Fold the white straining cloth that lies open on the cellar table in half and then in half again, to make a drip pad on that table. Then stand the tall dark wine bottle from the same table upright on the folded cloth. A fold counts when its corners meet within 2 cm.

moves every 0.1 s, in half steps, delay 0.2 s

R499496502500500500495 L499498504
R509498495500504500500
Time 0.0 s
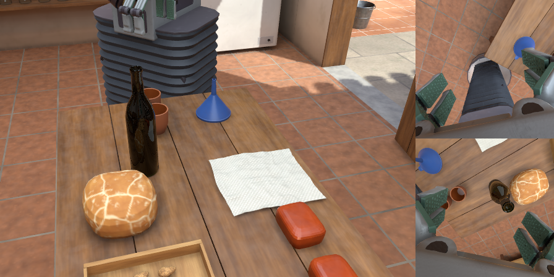C534 R469581485501600500450501414112e481518586 L550580580500600500450500414112e560541678

R526500481500508500486
R547508465498514501500
R561524451498520501487e525534452
R565544448498524501500e527540447
R557564452498526501488e530546449
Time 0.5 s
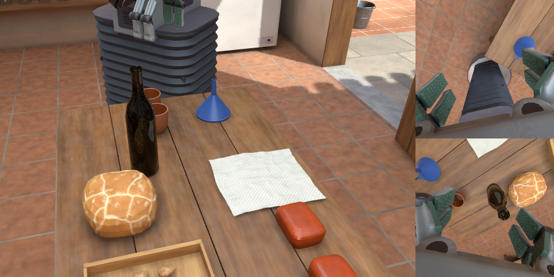C534 R474582481500600500445501416097e483520582 L550580580500600500450500414112e560541678

R548578462498526501500e532550456
R540588471498526501489e531550461
R536590474496524501500e530552463
R534594472496524501489e527554462
R534594472498522501500e525558460
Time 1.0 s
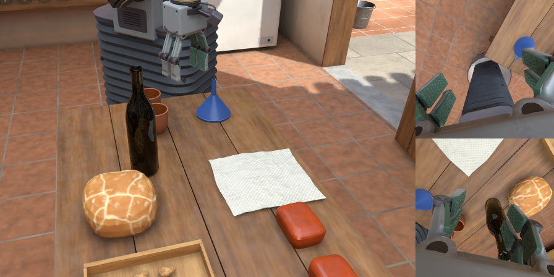C534 R489603469499600500426499433069e490532570 L550580580500600500450500414112e560541678

R536594472498522501489e522560459
R534594472498524501500e518562460
R535594474498524499489e516566460
R535594474496524499500e514570461
R536594474496524501490e512574460
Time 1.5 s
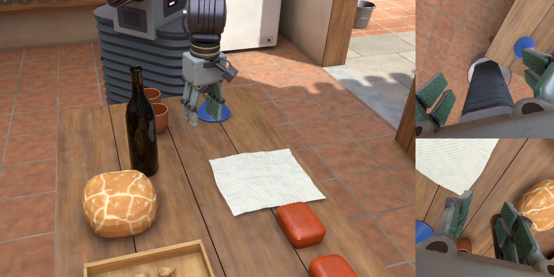C534 R498628461497600500414497450048e496546561 L550580580500600500450500414112e560540678

R536592474498524501500e505574457
R534590472498522501493e501578456 L499496502
R531584475498520501500e497578459
R526568481498518499500e494562469
R515542488498512499500
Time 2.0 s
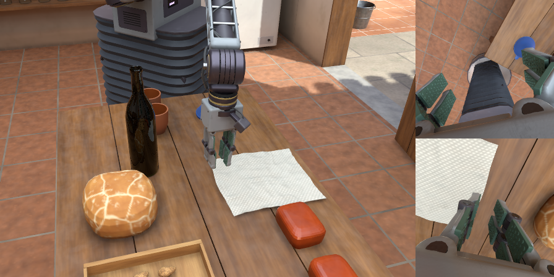C534 R507651454496600500406496467026e499563551 L550580580500600500450500414112e560540678

R505516497
R501498502
hold
hold
hold
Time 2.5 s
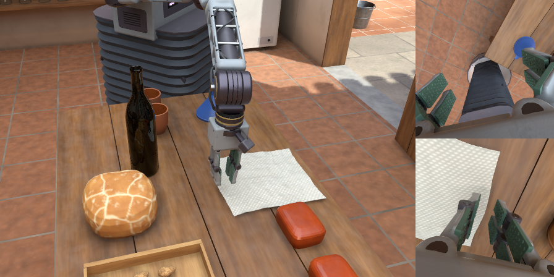C534 R511661451496600499403496476026e498572547 L550580580500600500450500414112e560540678

hold
R497492505
hold
hold
hold
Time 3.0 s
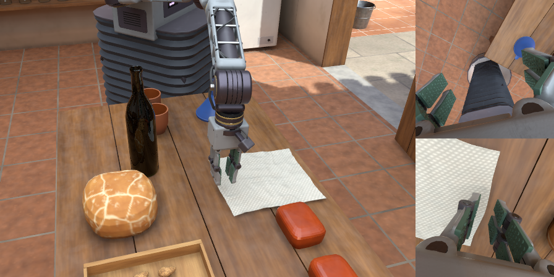C534 R510661451496600499403496475026e498572547 L550580579500600500450501414112e560540678

hold
R497510511
R494526518
R495540520
R494542516
R497538513
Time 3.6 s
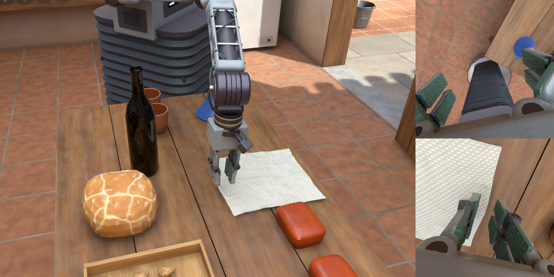C534 R510664452496600499403496476026e499572548 L550580580500600500450500414112e560540678

R498528507e496516493
R499514504
hold
hold
hold
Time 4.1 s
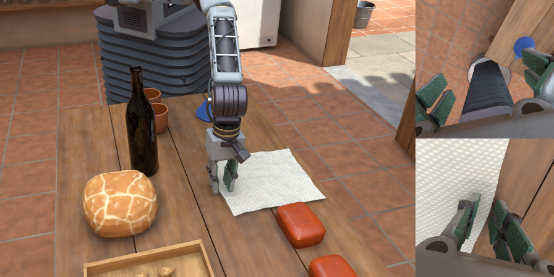C534 R509671454496600499403496476026e500575548 L550580580500600500450500414112e560540678

R479506499 L501498502
R459506494
R441506489
R435504488
R432504487
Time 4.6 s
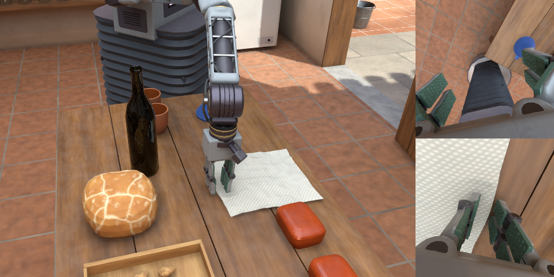C534 R506671454497600499403497475026e499574547 L550580580500600500450500414112e560541678

R432502487
R439502489e482500478
R448502493
R468502498
R485502500
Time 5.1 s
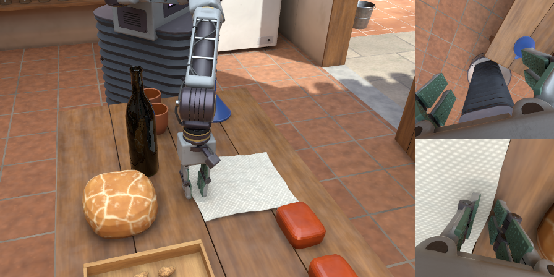C534 R493671450497600499403497476026e495573543 L550580580500600500450500414112e560541678

hold
hold
R499504502501500496493
R501504504502500491486
R501506504502500491500
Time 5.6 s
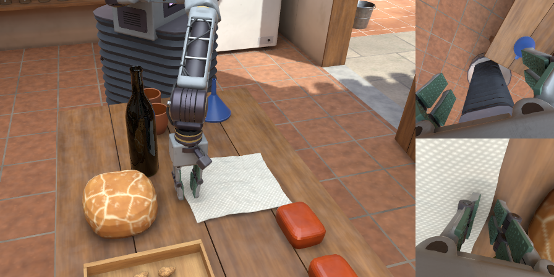C534 R488671449497600499403497475026e494572542 L550580580500600500450500414112e560541678

R503504503500500494494
R505504505
R508504506
R508504506500500500495
R507504504
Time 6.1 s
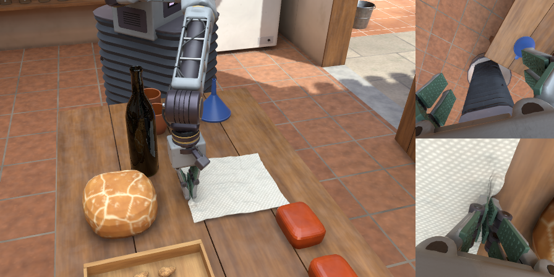C534 R489672449503600500403503475003e492571541 L550580580500600500450500414112e560541678

R503502503
R503498503
R510484506
R519466509
R533448514
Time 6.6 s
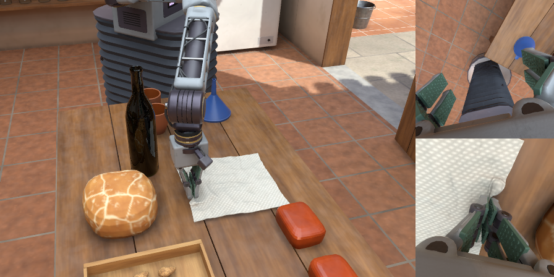C534 R491672450503600501403503475002e493571541 L550580580500600500450500414112e560541678

R546440517501500502500e512482522
R557442518
R563450518501500502500
R563458518
R567464519
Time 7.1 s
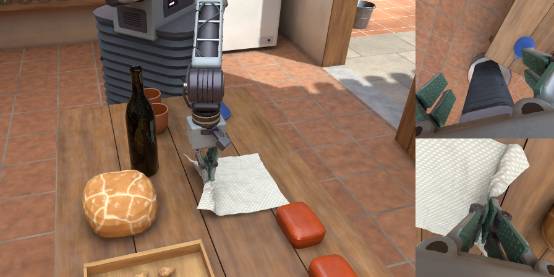C534 R500661452502600501403502475002e496566547 L550580580500600500450500414112e560541678

R570474521498500501500
R570482521e511510511
R563488518498498501500
R547492514
R525498510
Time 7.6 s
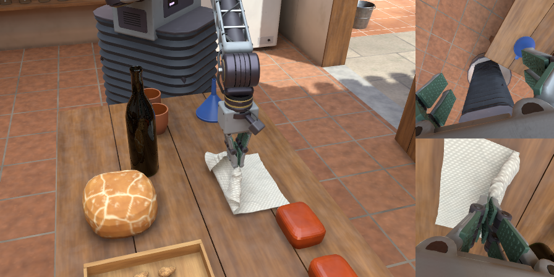C534 R520654457501600500403501475002e501566553 L550580580500600500450500414112e560541678

R510496506500500500500
R499496504
hold
hold
hold
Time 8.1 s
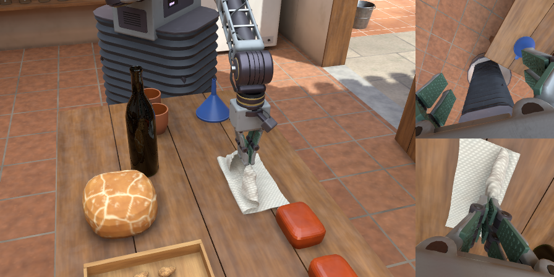C534 R525654459501600500403501475002e502567554 L550580580500600500450500414112e560540678

hold
hold
hold
hold
hold
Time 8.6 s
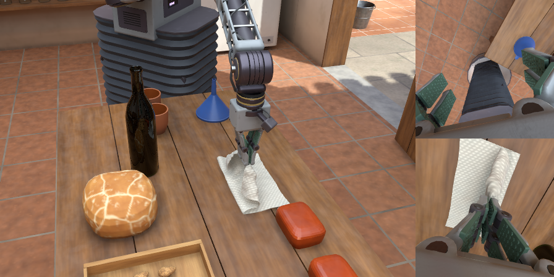C534 R525654459501600500403501475002e502567554 L550580580500600500450500414112e560540678

hold
hold
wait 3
R518504504
R536516505
R552530509
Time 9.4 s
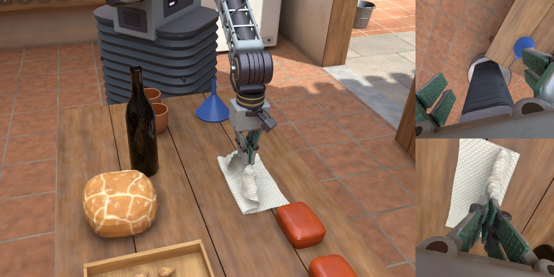C534 R525654459501600500403501475002e502567554 L550580580500600500450500414112e560540678

R554538510498500501500
R549544512
R539544513e498544484
R527536509e493534481
R519526507
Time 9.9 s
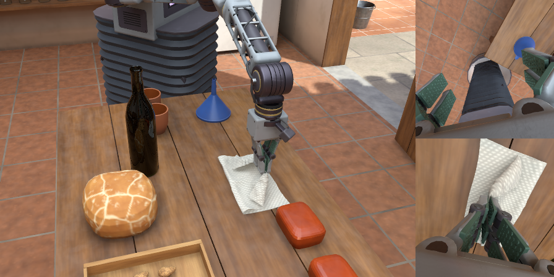C534 R536662460500600500403500475002e503576552 L550580580500600500450500414112e560541678

R510516506
hold
hold
R497494503
hold
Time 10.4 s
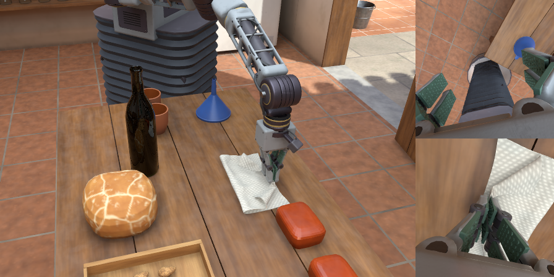C534 R541670461500600500403500475002e502581551 L550580580500600500450500414112e560540678

hold
R499496504501468502500
R499496504501436502500
R499496502500422500500
R499496502500426500500e490500486
R499494502500452500500
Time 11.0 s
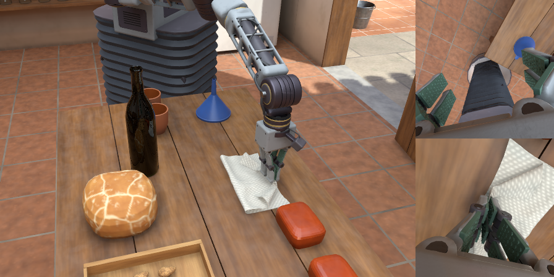C534 R541669462500600500411500454002e502581551 L550580580500600500450500414112e560540678

hold
hold
hold
hold
R497496505500532500500
R497496505500564500500
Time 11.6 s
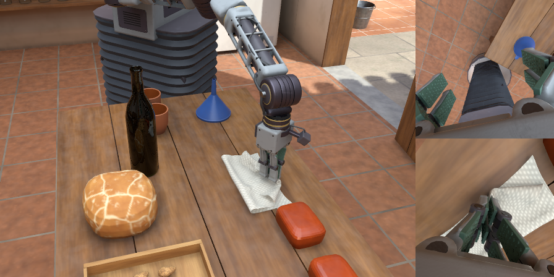C534 R541669461500600500432500426002e502579550 L550580580500600500450500414112e560540678

R499496504500578500500
R501496504498574499510e498512494
R503496503498548499500
R507492504500518500521
R510490506
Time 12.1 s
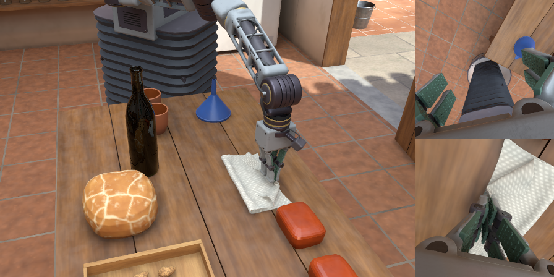C534 R541669461500600500406500467002e502581551 L550580580500600500450500414112e560541678

R508492506500500500529
R508490506
R506484507
R503466505
R499450504
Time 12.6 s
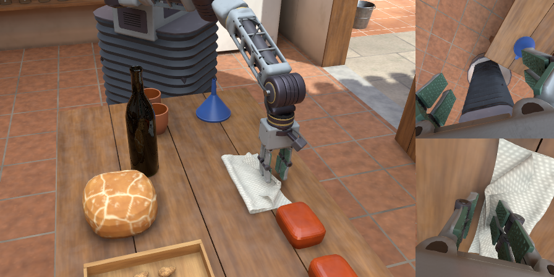C534 R543669462500600500403500475032e502581550 L550580580500600500450500414112e560541678

R499444504
R497454505
R499470502
hold
hold
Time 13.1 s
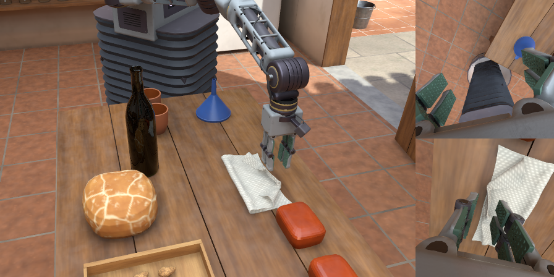C534 R544659462500600500403500475032e503576552 L550580580500600500450500414112e560541678

hold
hold
hold
R497494505
R498494507
hold
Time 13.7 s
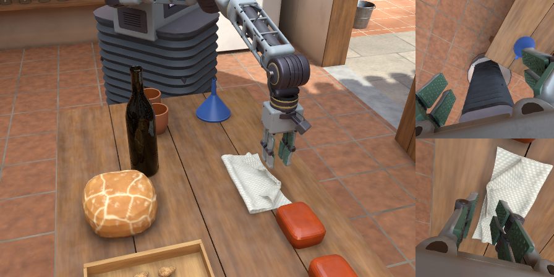C534 R544657462500600500403500475032e503576552 L550580580500600500450500414112e560541678

R499496504
hold
hold
R495500497499510498500
R491504488499518496500
R485506481499526496500
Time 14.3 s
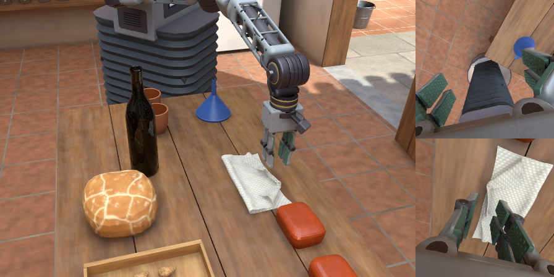C534 R544657462500600500403500475032e503576553 L550580580500600500450500414112e560541678

R484508477498532494500e484514471
R483508476498536494500e482514470
R483508476498536492500
R481510476498536494500
R483510476498536494500
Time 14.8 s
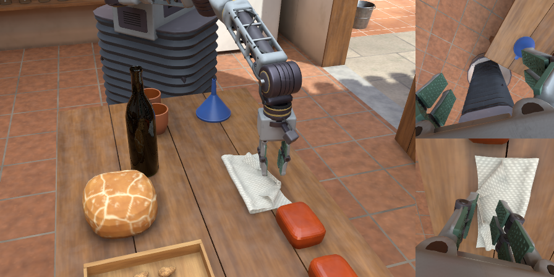C534 R541660457503600499400503499032e500577549 L550580579500600500450500414112e560540678

R483510476498536494500
R484508477498534492500
R487506481498530494500
R488504487499522496500
R494500493499512498500
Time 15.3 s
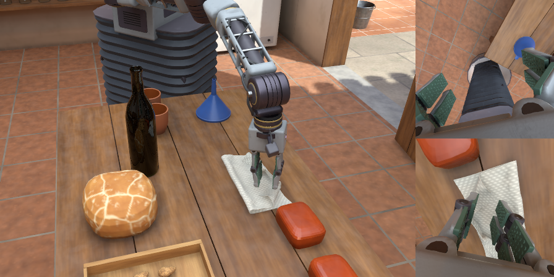C534 R537663450508600497405509531032e497581544 L550580580500600500450500414112e560540678

hold
hold
hold
R496510507
R492524508e494512491
R494532508e493522489
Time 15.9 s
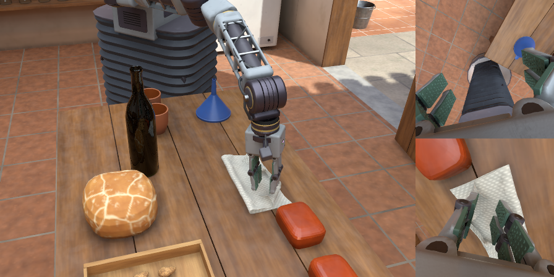C534 R536664447509599496409510541032e496582542 L550580580500600500450500414112e560540678

R497524505e494526491
R497514505e494520491
hold
R499500504499502498500
hold
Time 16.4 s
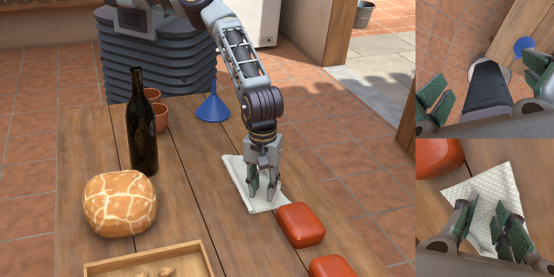C534 R535671448509599496409510540032e496584542 L550580580500600500450501414112e560541678

hold
R501498504500500500493
R502496501500500500490
R504494501500500500490
R506494500500500500490
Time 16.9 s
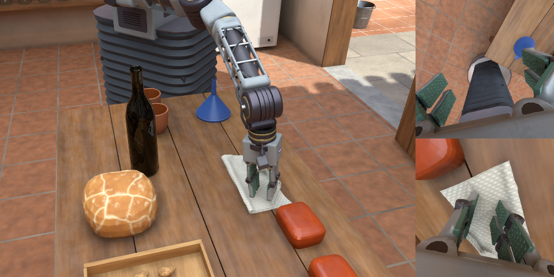C534 R535671448510599496409511541029e496584542 L550580580500600500450500414112e560540678

R508496500
R508498500498500499494
R508498500
R506498500500500500500
R504496501500500500495
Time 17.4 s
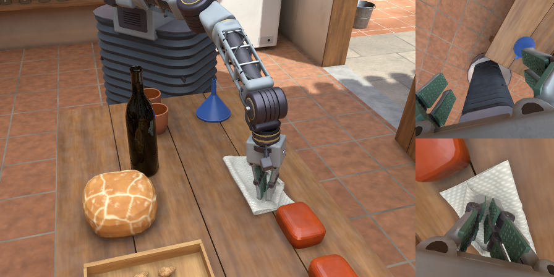C534 R537671447509599496409510541004e495586541 L550580580500600500450500414112e560540678

R502496501
hold
R499494504
hold
hold
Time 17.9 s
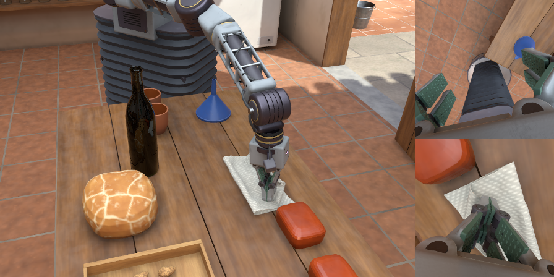C534 R539672446510599495409511541000e493588539 L550580580500600500450500414112e560540678

hold
R493498512
R487500522
R482500532
R475500540
R474498544
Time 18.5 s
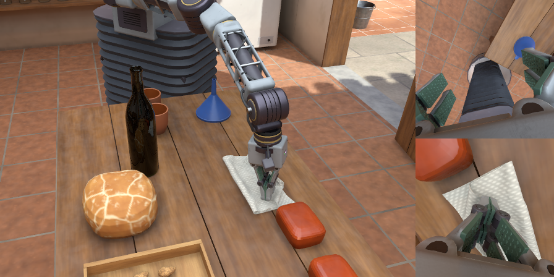C534 R538672448510599495409511541000e496586542 L550580579500600500450501414112e560540678

R474496542502500501510
R480488532502500501506e510478522
R485476523501500502518e506478513
R490470515502500506500
R492466510505500509529
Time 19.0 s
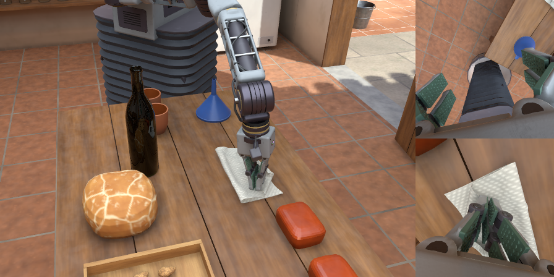C534 R532671457510599496410511541003e503578552 L550580580500600500450500414112e560540678

R494470510505500511500
R494474508505500509500
hold
R497492503501500502500
hold
